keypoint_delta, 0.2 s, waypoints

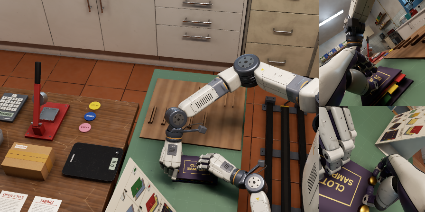R 13 1279 922, 0 100 1, -20 1 -98, 14, tips 18 27 106, 17 67 107, 7 43 74, -10 41 66, -22 39 59. L 126 1255 935, -56 71 43, 56 70 -44, 14, tips 15 -33 123, 21 -62 126, 4 -62 125, -12 -63 122, -28 -65 109. Base. Camera 1304, -3 71 71, 100 4 0

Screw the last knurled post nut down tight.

R498501500483501501518500494t499500501i500500500m500500499r500500500l501500500 L498511500517522485484483511t498529502i500500500m500500500r500499500 B500500500
